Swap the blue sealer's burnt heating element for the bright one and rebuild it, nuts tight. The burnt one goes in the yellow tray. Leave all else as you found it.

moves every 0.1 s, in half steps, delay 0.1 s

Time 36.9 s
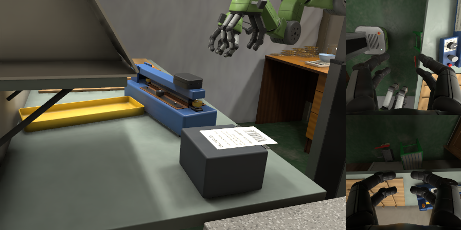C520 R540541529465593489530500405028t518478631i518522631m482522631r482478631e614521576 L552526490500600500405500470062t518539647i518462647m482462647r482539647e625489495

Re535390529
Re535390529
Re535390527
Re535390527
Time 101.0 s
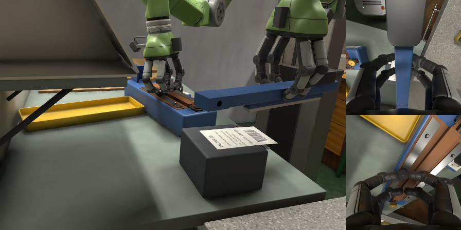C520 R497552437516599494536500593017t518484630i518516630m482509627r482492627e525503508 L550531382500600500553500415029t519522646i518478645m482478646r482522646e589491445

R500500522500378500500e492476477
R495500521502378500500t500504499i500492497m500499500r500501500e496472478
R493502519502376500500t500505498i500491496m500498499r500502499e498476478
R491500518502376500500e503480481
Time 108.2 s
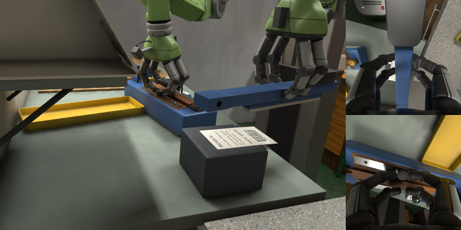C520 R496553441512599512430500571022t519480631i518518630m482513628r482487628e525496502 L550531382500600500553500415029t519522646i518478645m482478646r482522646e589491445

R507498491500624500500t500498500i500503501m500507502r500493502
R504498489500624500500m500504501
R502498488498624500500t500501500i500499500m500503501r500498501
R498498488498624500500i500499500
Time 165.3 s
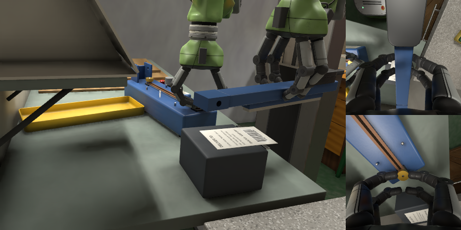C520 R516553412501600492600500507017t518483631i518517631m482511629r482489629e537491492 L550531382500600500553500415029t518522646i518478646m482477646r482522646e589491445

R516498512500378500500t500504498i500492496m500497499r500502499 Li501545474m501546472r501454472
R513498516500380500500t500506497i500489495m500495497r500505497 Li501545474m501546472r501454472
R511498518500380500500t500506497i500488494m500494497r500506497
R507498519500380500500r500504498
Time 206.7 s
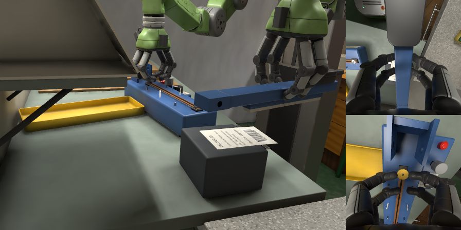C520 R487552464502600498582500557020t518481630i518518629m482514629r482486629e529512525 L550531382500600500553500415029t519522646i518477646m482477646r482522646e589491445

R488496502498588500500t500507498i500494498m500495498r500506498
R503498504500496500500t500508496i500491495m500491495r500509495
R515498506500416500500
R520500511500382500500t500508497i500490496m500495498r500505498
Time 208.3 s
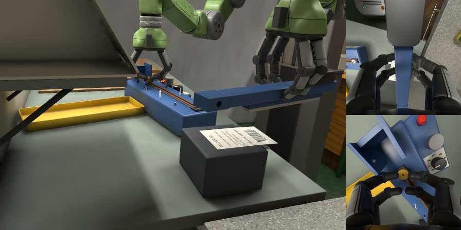C520 R484552463500600497600500509016t518484631i518516629m482509628r482491628e528514524 L550531382500600500553500415029t519522646i518477646m482477646r482522646e589491445

R518500513500374500500t500505498i500495498m500499500r500501500
R515500518500374500500t500501500i500499500m500501501r500499501
R510500515500412500500t500499500i500501500m500502501r500498501
R503500504500504500500t500498500i500502500m500503501r500497501
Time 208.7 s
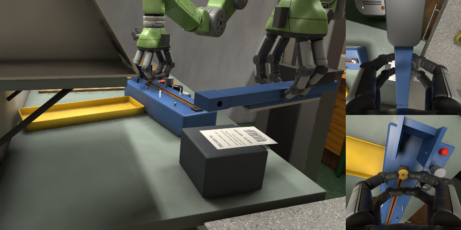C520 R488552465503600498557500582016t518484631i518516629m482507627r482493627e530512526 L550531382500600500553500415029t519522646i518477646m482477646r482522646e589491445

R495502493500584500500t500498500i500503500m500504500r500496500
R488500490498620500500t500497500i500503500m500504500r500496500
R485498494498626500500t500503500i500496500m500498500r500502500
R482498499498626500500t500505500i500494500m500497500r500503500
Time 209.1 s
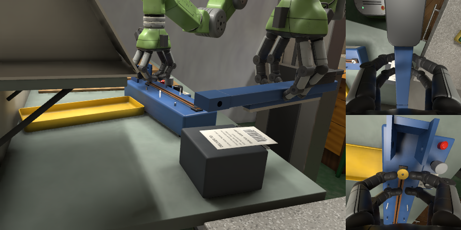C520 R487552464502600498582500557022t518481631i518519629m482511628r482489628e529513525 L550531382500600500553500415029t519522646i518477646m482477646r482522646e589491445

R488498502500588500500
R503498504500496500500t500504499
R515498506500416500500t500504498i500495499
R518498511500380500500i500495498
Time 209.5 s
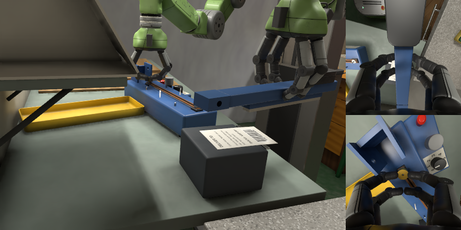C520 R484552463500600497600500509017t518483632i518516630m482508628r482492628e528514524 L550531382500600500553500415029t519522646i518477646m482477646r482522646e589491445

R516500514500376500500t500500498i500499498m500504500r500496500
R515500518500374500500t500498498
R510500515500412498500t500498498
R500498502500504498500t500498498i500500498m500502500
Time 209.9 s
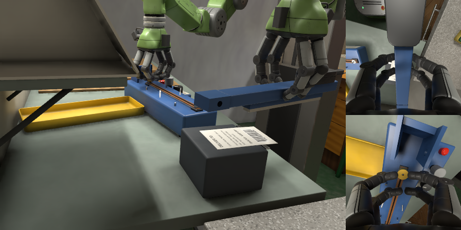C520 R488552465502600498557500582018t518482631i518516629m482510627r482490627e530512526 L550531382500600500553500415029t519522646i518477646m482477646r482522646e589491445

R490500491500584500500i500500499
R486498490498620500500
R485498492498626500500t500502501i500502502m500503503r500497503
R483498497500626500500t500505500i500498501m500500501r500500501
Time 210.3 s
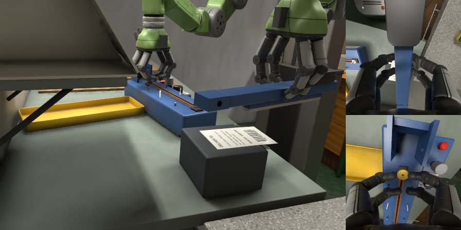C520 R486552464502600497588500547020t518480629i518517628m482512628r482488628e529513525 L550531382500600500553500415029t519522646i518477646m482477646r482522646e589491445

R488498502500588500500t500506500i500497500m500498500r500502500
R503498504500494500500i500496499m500496499r500504499
R515498508500416500500i500496499
R520500511500380500500t500503499
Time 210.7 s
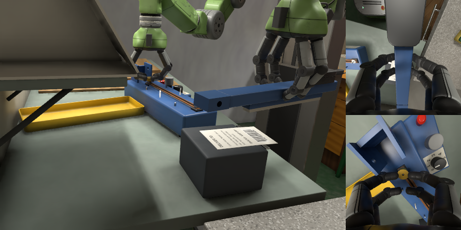C520 R484552463501600497600500509016t518484630i518516629m482511628r482489629e528514524 L550531382500600500553500415029t519522646i518477646m482477646r482522646e589491445

R518500513500374500500t500502499i500497499
R515502518500372500500t500501500i500499500m500501500r500499500
R510502515500410500500t500499500i500501500m500502500r500498500
R501502504500502500500t500498500i500502500m500503500r500497500
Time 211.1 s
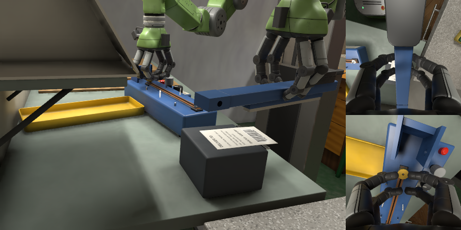C520 R488552465503600498558500582016t518484630i518516629m482510628r482491628e530511526 L550531382500600500553500415029t519522646i518477646m482477646r482522646e589491445

R495502493498584498500t500497500i500503500m500504500r500496500
R488500490498620500500t500498500
R485498494500624500500t500502500i500497501m500502502r500498502
R484496499500624500500
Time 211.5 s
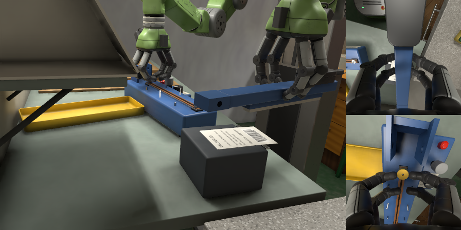C520 R487552464502600497582500557022t518481630i518519629m482514628r482487628e529513525 L550531382500600500553500415029t519522646i518477646m482477646r482522646e589491445

R488496502498588500500t500502501m500500502
R503498504498496500500t500502500i500500499m500499500
R513498506500416500500t500505498i500496497m500495498r500505498
R518500509500380500500t500508496i500492495m500492495r500508495
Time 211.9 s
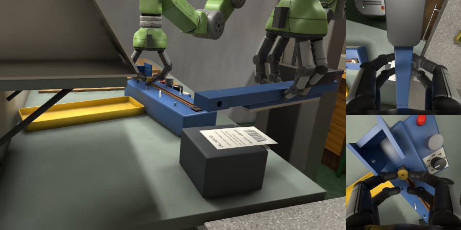C520 R484552463500600496600500509018t518483631i518517631m482514630r482486630e528514524 L550531382500600500553500415029t519522646i518477646m482477646r482522646e589491445

R518498513500376500500t500504498i500495498m500495498r500505498
R515500516500380500500t500499500i500499500m500503501r500497501
R510500515500402500500t500498500i500501501m500507503r500493503
R508500511500444500500t500497501i500502501m500507503r500493503
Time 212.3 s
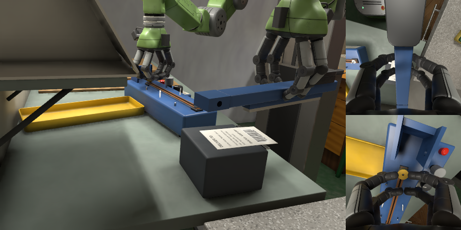C520 R487552465503600498558500581017t518484630i518516629m482509628r482491628e530512526 L550531382500600500553500415029t519522646i518477646m482477646r482522646e589491445

R503500506t500497501i500503501m500505502r500495502
Rt500498500
Ri500501500m500502500r500498500
Rt500501500m500502500r500497500
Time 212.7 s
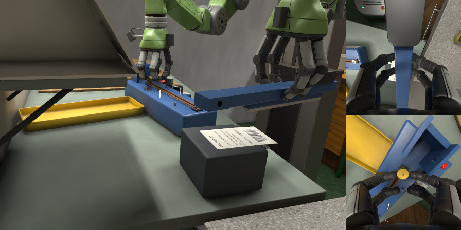C520 R488552466503600499537500593023t518480631i518519630m482516630r482484631e531511527 L550531382500600500553500415029t519522646i518477646m482477646r482522646e589491445

R501498504500502500500m500502500
R498498500500536500500
R495496493498582500500
R490496489498612500500 Lt499467483i501545473m501546472r501454471
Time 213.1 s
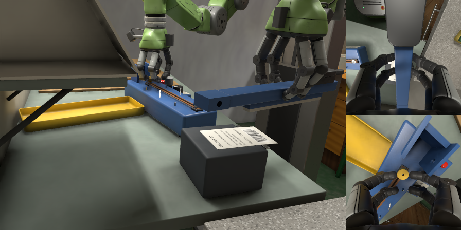C520 R488552466503600499545500589022t518481631i518519630m482518631r482481631e530511526 L550531382500600500553500415029t519522646i518477646m482477646r482522646e589491445

R487498492500620500500t500502500i500499500m500498500r500502500 Li501545473m501546472r501454471
R483500497500622500500t500505500i500495500m500496500r500505500 Li501545473m501546472r501454471
R484500499500618500500t500501499 Li501545473m501546472r501454471
R496498503498546500500t500500499i500499500m500499499r500501499 Li501545473m501546472r501454472
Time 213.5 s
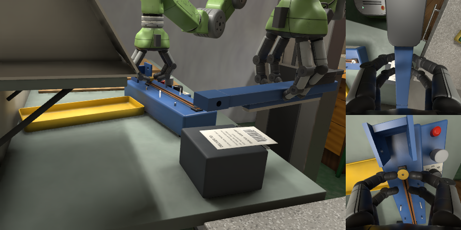C520 R485552463501600497596500527019t518483631i518518630m482517631r482483631e529513524 L550531382500600500553500415029t518522646i518477646m482477646r482522646e589491445

R511498506500450500500t500503498i500497498m500496498r500503498 Li501545473m501546472r501454472
R518498509500390500500t500506497i500493496m500493496r500506496 Li501545473m501546472r501454471
R518498511500376500500i500493496r500507496
R517500516500374500500t500502499i500497499m500499500r500501500
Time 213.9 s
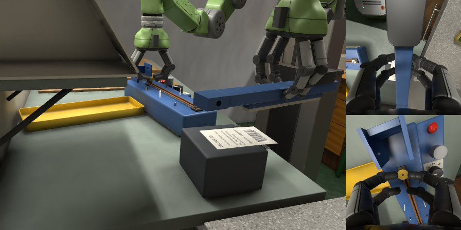C520 R486552464501600497592500539017t518483630i518516630m482512629r482487629e529513525 L550531382500600500553500415029t518522646i518477646m482477646r482522646e589491445

R513500516500382500500t500499500i500501501m500505503r500495503e505494507
R506500509500456498500t500498500i500502501m500507503r500493503e498500502
R497500496500550498500
R489500492500608500500t500498500
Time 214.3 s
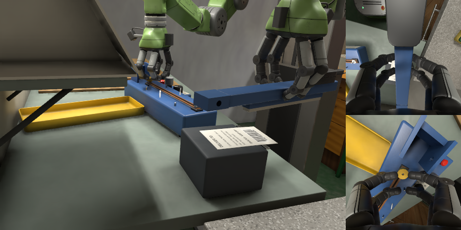C520 R488552466503600498546500589019t519482630i518517630m482513630r482486629e530512526 L550531382500600500553500415029t518522646i518477646m482477646r482522646e589491445

R484498490500624500500t500502501i500499501m500499501r500501501
R483498495498624500500t500504500i500498500m500499500r500501500
R484496499498618502500t500506498i500494497m500495498r500505498
R494496503500546500500t500507496i500490494m500492495r500508495
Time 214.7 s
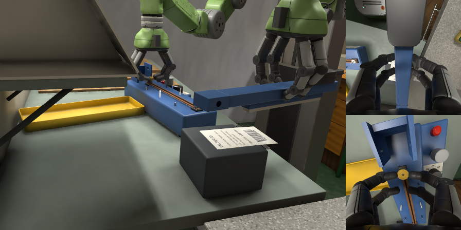C520 R485552463501600497596500527019t519482631i518518631m482515631r482485630e528514524 L550531382500600500553500415029t518522646i518477646m482477646r482522646e589491445

R509498507500450500500t500507496i500489494m500491495r500509495
R518500509500392500500t500507497r500506497
R520500513500376500500t500506498i500491497m500497500r500503500
R517500516500374500500t500503499i500496499m500501501r500499501
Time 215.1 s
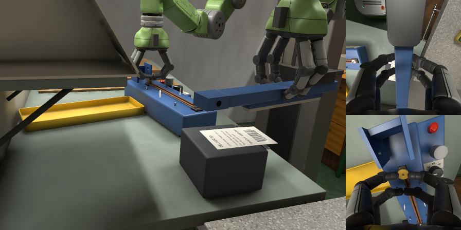C520 R486552463501600497592500539016t519484630i518516629m482507626r482493626e529514524 L550531382500600500553500415029t518522646i518477646m482477646r482522646e589491445

R513500518500382500500t500500499i500501500m500503501r500497501
R506502509500454500500t500498499m500503500r500497500
R497502496500550498500t500498500i500503500m500504500r500496500
R490500491500608498500t500498500
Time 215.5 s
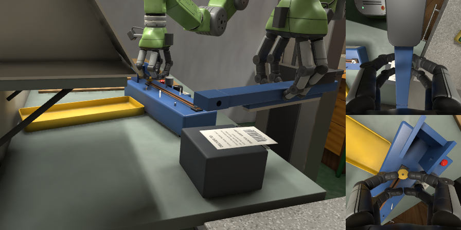C520 R488552466503600499546500589017t519484629i518516630m482509627r482491627e530512526 L550531382500600500553500415029t518522646i518477646m482477646r482522646e589491445

R487498492500624500500t500502501i500499501m500504504r500496504
R483498497500624500500t500503500i500499500m500502503r500498503
R484498499498618500500t500506499i500495498m500497501r500502501
R494498503498546500500
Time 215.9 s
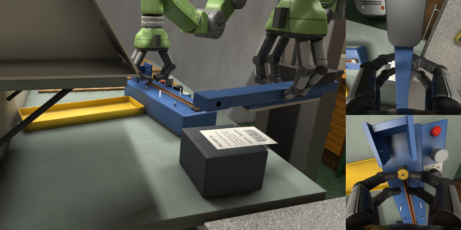C520 R485552463501600497599499516018t519483630i518517630m482513630r482487630e528514524 L550531382500600500553500415029t518522646i518477646m482477646r482522646e589491445

R511498506500450500500i500495498m500496498r500504498
R520498509500392500500
R520500511500376500500i500497500r500501500
R517500516500374500500t500502500i500499500m500500501r500500501
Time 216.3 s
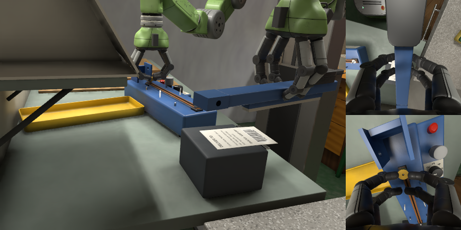C520 R486552464502600497592500539016t519484630i518516629m482509628r482490628e529513524 L550531382500600500553500415029t518522646i518477646m482477646r482522646e589491445

R515502518500380500500t500500499i500501500m500501501r500498501
R506502509500456500500t500499500i500502500m500502501
R497502496500550500500t500498500i500503500m500503500r500497500
R490500491498608500500t500497500i500503500m500504500r500496500
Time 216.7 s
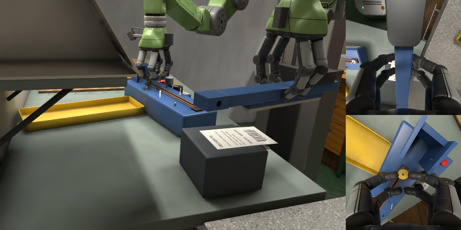C520 R488552466503600499546500589018t519483630i518517629m482509629r482489629e530511526 L550531382500600500553500415029t518522646i518477646m482477646r482522646e589491445

R487498492498624500500t500502500i500499501m500504502r500497502
R483498497500626500500t500502500i500496501
R484498499500618500500i500496501
R494498503500544500500t500502500i500499500m500499500r500501500
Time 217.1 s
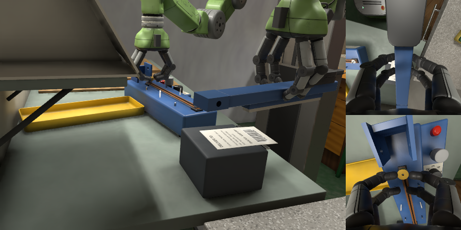C520 R485552463501600497596500526019t519483631i518518630m482514630r482486630e529514524 L550531382500600500553500415029t518522646i518477646m482477646r482522646e589491445

R509498507498450500500t500505498i500497498m500495498r500505498
R518498509498392500500t500507496i500492495m500491495r500508495
R520498511500376500500t500507497r500508496
R517498516500374500500t500502499i500497499m500499500r500501500
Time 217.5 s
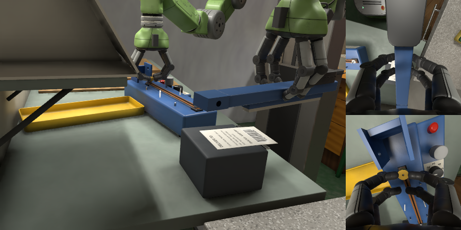C520 R486552464502600497587500549016t519484630i518516630m482508628r482491628e529513525 L550531382500600500553500415029t518522646i518477646m482477646r482522646e589491445

R515500516500382500500t500499500i500501501m500506503r500494503
R506500509500456500500t500498500i500502501m500508503r500492503
R498500498500550500500t500497500i500503501m500507502r500493502
R490500491500608500500t500497500i500503501m500505501r500495501
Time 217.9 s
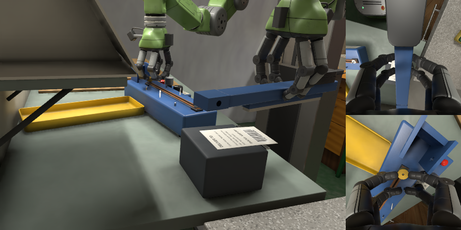C520 R488552466503600498546500589018t519483631i518517630m482511629r482488629e530511526 L550531382500600500553500415029t518522646i518477646m482477646r482522646e589491445

R486500490500622500500t500503500i500499500m500501501r500500501
R483498495500626500500m500499500r500501500
R484496501498620500500t500507498i500494498m500495498r500505498
R495496505498544500500t500507497i500492496m500491496r500508496
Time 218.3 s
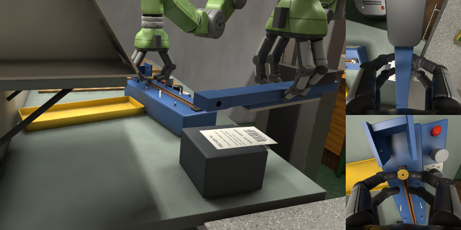C520 R485552463501600497596500526019t519483631i518518631m482515630r482485631e529514524 L550531382500600500553500415029t518522646i518477646m482477646r482522646e589491445

R509498507500450500500t500508496i500490495m500490495r500509495
R518498509500392500500m500493497
R520500513500376500500i500492497r500504499
R517500516500374500500t500503499i500497499m500501501r500500501e506494509
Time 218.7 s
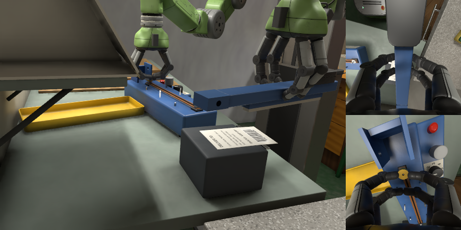C520 R486552464501600497592500539016t519484631i518516630m482506626r482493626e529513525 L550531382500600500553500415029t518522646i518477646m482477646r482522646e589491445

R513500518500380500500t500499500i500501500m500503501r500498501e505498505
R506500509500454500500m500503501r500497501e500500502
R498502498500550500500t500498500i500502500m500504500r500496500
R490502491500610498500t500497500i500503500m500504500r500496500
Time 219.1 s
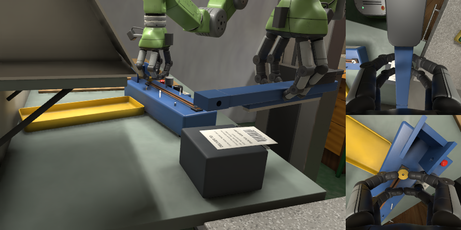C520 R488552466503600499546500589017t519483631i518517630m482508627r482491628e530512526 L550531382500600500553500415029t518522646i518477646m482477646r482522646e589491445

R486500490498624500500t500503500i500499501m500505503r500496503
R485498494498624500500t500505499i500499500m500501502r500499502
R484496501500618500500t500507498i500494498m500496500r500504500
R495496505500544500500t500508496i500491496m500491496r500508496
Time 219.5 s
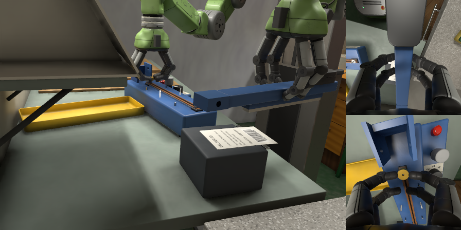C520 R485552463501600497596500527019t519483631i518518630m482513629r482487630e529514524 L550531382500600500553500415029t518522646i518477646m482477646r482522646e589491445

R511498506500450500500t500508496i500490496m500491496r500508496
R520498509500392500500i500492497m500495498r500505498
R520498513500378500500t500506498i500494498m500499500r500501500
R517498516500378500500t500502499i500498499
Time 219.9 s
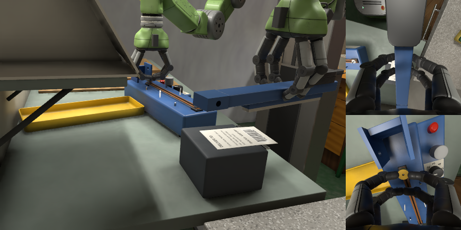C520 R486552463501600497592500539016t519485631i518516630m482506627r482493627e529514524 L550531382500600500553500415029t518522646i518477646m482477646r482522646e589491445

R513500518500384500500t500500499i500501500m500501500r500499500
R508500515500420498500t500499499m500502500r500498500
R506500509500466498500t500498499i500502500m500502500r500498500
Rt500498500i500503500m500503500r500497500
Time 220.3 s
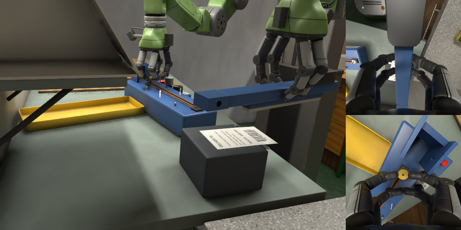C520 R488552466503600499540500592018t519483631i518517630m482507627r482492628e530512526 L550531382500600500553500415029t518522646i518477646m482477646r482522646e589491445

Rt500497500i500504500m500503500r500497500
Ri500502500
R498498500498520500500i500499500
R495496495498564500500t500501499m500506501r500495501
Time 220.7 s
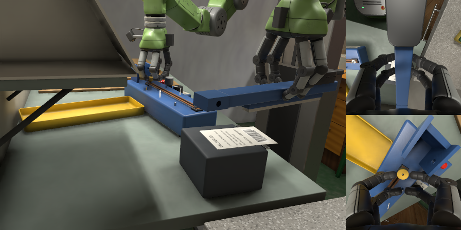C520 R488552466504600499537499593024t519480631i518520630m482510627r482489628e530512526 L550531382500600500553500415029t518522646i518477646m482477646r482522646e589491445

R490496491500602500500m500507502r500494502
R487498492500618500500t500501500i500499501
R485498494500622502500t499506500i500496501m500500502r500500502
R483498497500624502500
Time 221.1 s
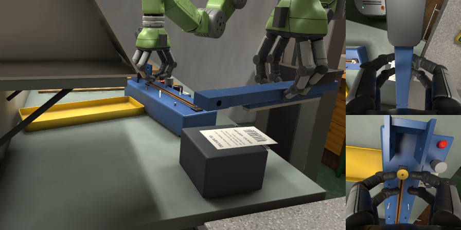C520 R486552464502600497584500555022t519481630i518519630m482516629r482484629e529513525 L550531382500600500553500415029t518522646i518477646m482477646r482522646e589491445

R490498500500580500500t500503499i500498499m500499500r500501500
R505498505500486500500t500504498i500495497m500496498r500504498
R515498508500410500500t500506496i500491494m500493495r500508495
R520498511500380500500m500492496
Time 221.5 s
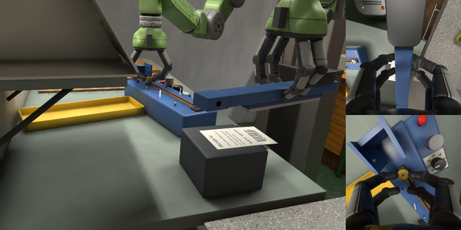C520 R484552463500600497599500511017t518484631i518517630m482515629r482485630e528514524 L550531382500600500553500415029t518522646i518477646m482477646r482522646e589491445

R518500513500378498500t500503498i500495498m500498499r500502499
R515500516500380498500t501500500i500500501m500504503r500495503
R510500515498404500500t500499500i500502501m500507503r500493503
R506500509498448500500t500498500i500503501m500507502r500493502
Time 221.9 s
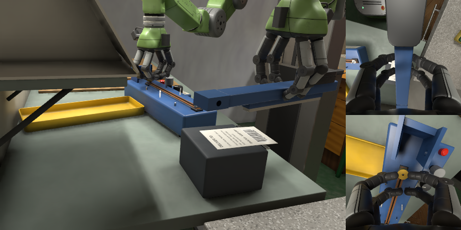C520 R488552465503600498557499582016t518483630i518516629m482510627r482490627e530512526 L550531382500600500553500415029t518522646i518477646m482477646r482522646e589491445

R503500506500484500500r500496501
hold
hold
R496498499500546500500
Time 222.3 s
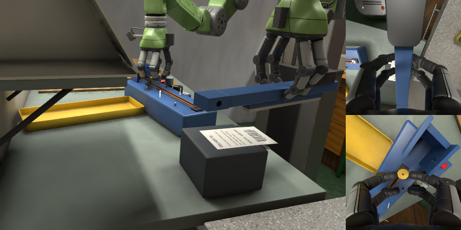C520 R488552466503600499536500593021t518482630i518518630m482516629r482484629e530512526 L550531382500600500553500415029t518522646i518477646m482477646r482522646e589491445

R493498493500592500500
R488496490498618500500
R487498492498622500500t500504500i500498500m500499501r500501501
R483498497500624500500t500502500i500499500m500500501r500500501
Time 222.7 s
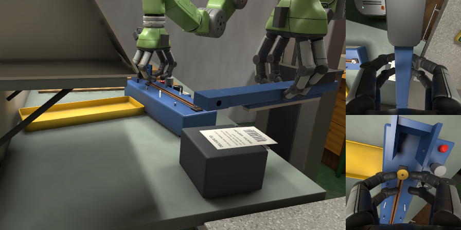C520 R487552464502600497578500562021t518481630i518519630m482517629r482484629e529513525 L550531382500600500553500415029t518522646i518477646m482477646r482522646e589491445

R486498500500608500500t500504498i500496498m500497499r500503499
R498498502500526500500t500506497i500493497m500493497r500507497
R511498506500436500500t500507497i500491496m500491496r500509496
R520498511500386500500t500504498i500494498m500496498r500504498
